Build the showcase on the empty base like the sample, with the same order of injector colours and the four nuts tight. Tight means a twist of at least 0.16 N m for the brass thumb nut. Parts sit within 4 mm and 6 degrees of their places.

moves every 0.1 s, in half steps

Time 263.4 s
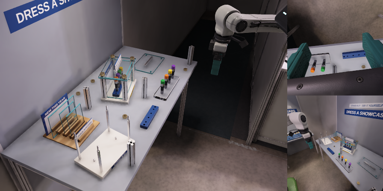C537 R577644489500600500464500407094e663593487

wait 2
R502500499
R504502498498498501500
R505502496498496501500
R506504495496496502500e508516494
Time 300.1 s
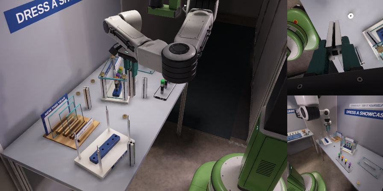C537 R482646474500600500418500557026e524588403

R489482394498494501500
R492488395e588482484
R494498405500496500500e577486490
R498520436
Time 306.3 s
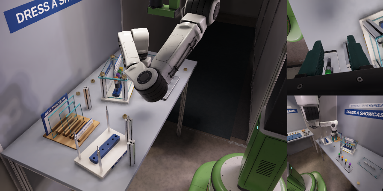C537 R493676511500600500408500539044e499624429

R519504604500492500500e403504602
R520504601500492500500e425518607
R518504589502494499500e439508596
R516504570502496499500e453498578
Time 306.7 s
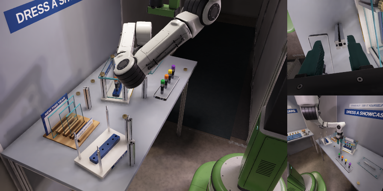C537 R497677532500600499406501534044e482625451

R506500539501496502500
R502500514
hold
hold
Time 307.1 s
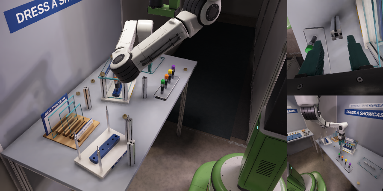C537 R498677537500600500405500533044e479625457

R499524503500498500500
R500550504500496500500
R501568506
R500574504502498499500
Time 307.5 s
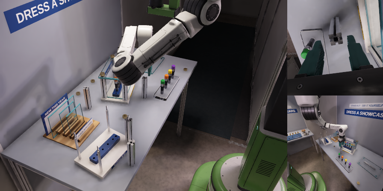C537 R498686538500600499405500531044e481629457

R499566503
R500548500500498500500
R502524499
hold
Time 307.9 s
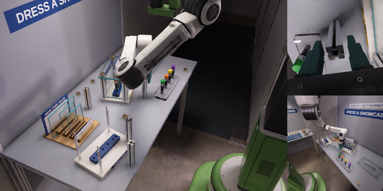C537 R498697538500600500405500530044e484633456

R500500500
hold
R500500500500500500460
R500498500500500500460
R500498500500500500460
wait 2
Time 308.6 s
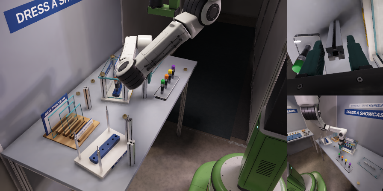C537 R498697538500600500405500530038e484633456

R500500500500500500462
hold
hold
R500496500
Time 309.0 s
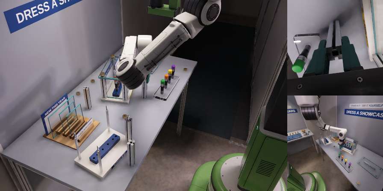C537 R498697538500600500405500530026e484633456

R498472496
R494444487500502500500
R479432461500504500500
R463432436500506500500
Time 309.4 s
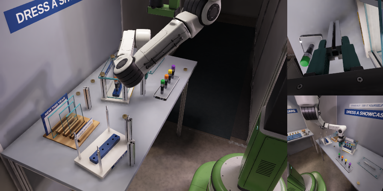C537 R495686532500600500405500532026e482628453

R453436421500508500500
R454442418500510500500
R453446416500508500500
R451446417500508500500
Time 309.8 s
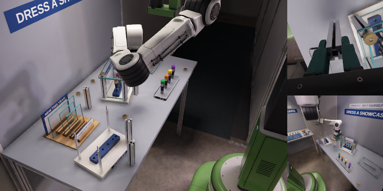C537 R484674515500600500407500538026e487613434

R451446417500508500500
R451444417500508500500
R452444414498508501500
R453446416498508501500
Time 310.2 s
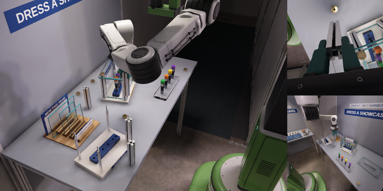C537 R474662497500600500410500543026e496600419

R451446417500508500500
R451444417500510500500
R451444417500510500500
R451446417500508500500
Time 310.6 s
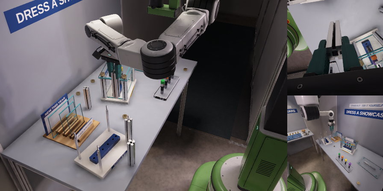C537 R463650479501600500413500549026e507589410

R453452416499508503500e538458477
R456462421499508503500e532468483
R470494446500506500500e518490491
R484528472
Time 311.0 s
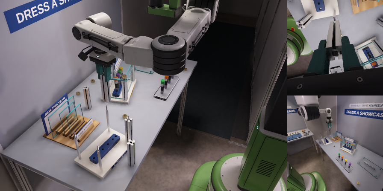C537 R455646465500600500416500554026e513584406

R496530491
hold
hold
hold
R500500500
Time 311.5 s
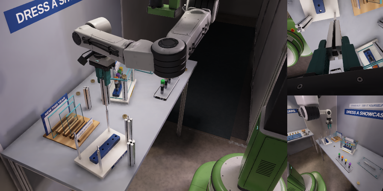C537 R455649465500600500416500553026e514586406

R499504498498500501500
R499508498
R500508500
R500508500
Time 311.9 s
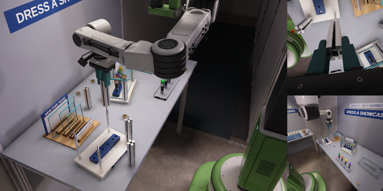C537 R455651464500600499416500553026e514586407

R500508500
R500508500
R500508500
hold
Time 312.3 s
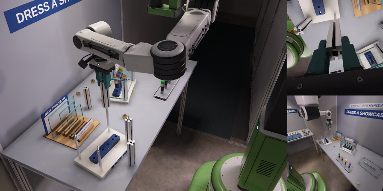C537 R455653464500600499416500554026e514588407

R501502502
hold
hold
hold
R502522499
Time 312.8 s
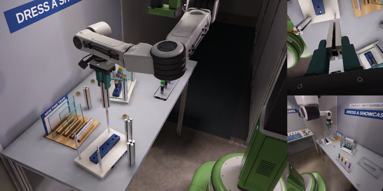C537 R455653464500600500416500553026e513588407

R502548499
R500570500
R500578500e499538507
R500584500
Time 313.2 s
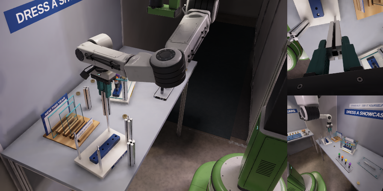C537 R455667464500600500416500554026e514596408

R500584500
R501582502
R500576500
R500562500
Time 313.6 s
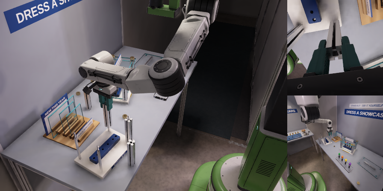C537 R455685464500600500416500554026e514606410

R502544499
R502524499
R502512499
hold
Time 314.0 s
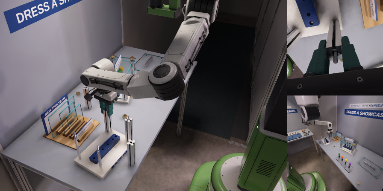C537 R455692464500600500416500554026e514610412

hold
hold
R500500500500500500518
hold
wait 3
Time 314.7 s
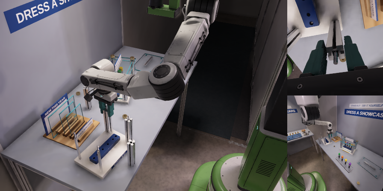C537 R455692464500600500415500553038e514610412

hold
hold
hold
R500482500
R500454500
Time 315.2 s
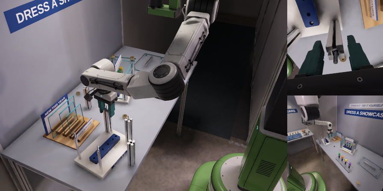C537 R455691464500600500416500554044e514609411

R497428504
R492410515500498500500e481450493
R476424538500494500500e458460509
R456462565500490500500
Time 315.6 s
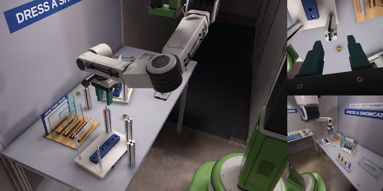C537 R453674468499600500414500552044e510600411

R443496585499488498500
R438506592500486500500
R438508592500486500500
R438508592500486500500e422512573
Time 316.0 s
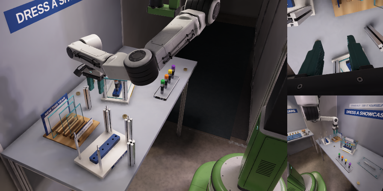C537 R440674487500600499410500543044e492604424

R438508592500486500500e426508578
R439508589501488502500e432506581
R444508582501488502500
R452506572501490502500
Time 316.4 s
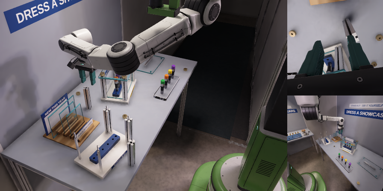C537 R427676506500600500406500534044e477605442

R468504549501494502500
R485500520
R497500504500498500500
hold
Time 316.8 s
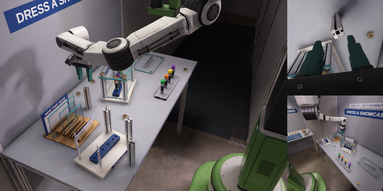C537 R423677512500600500405500531044e474606448

hold
R497512499501490502500
R496526500500478500500
R496538502500472500500
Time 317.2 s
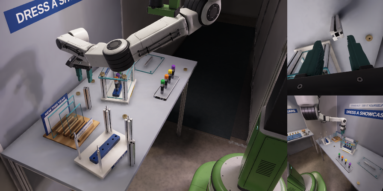C537 R422680512500600500403500524044e474608449

R496542502500470500500
R496552502500476500500e505524511
R498560501500484500500e503526516
R498556501500492500500
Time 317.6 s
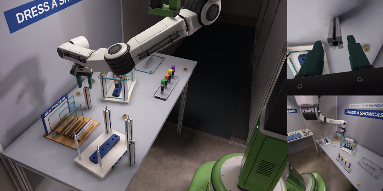C537 R422691513500600500400500506044e475614452

R500544500
R500524500
hold
hold
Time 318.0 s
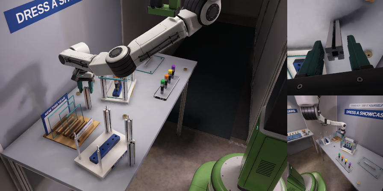C537 R421697513500600500400500505044e475617454

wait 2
R502500499500500500460
R502500499500500500460
R500500500500500500460
R500498500500500500460
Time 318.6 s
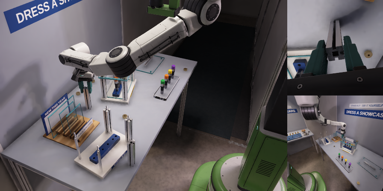C537 R421697513500600500400500505028e475617454

hold
hold
R500496500
R501472497
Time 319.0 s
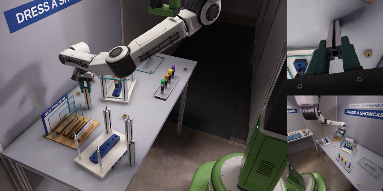C537 R422696513500600500400500505025e475617454

R500440491
R502416472501504502500
R504408454500508500500e508448447
R505406440500510500500e513446443
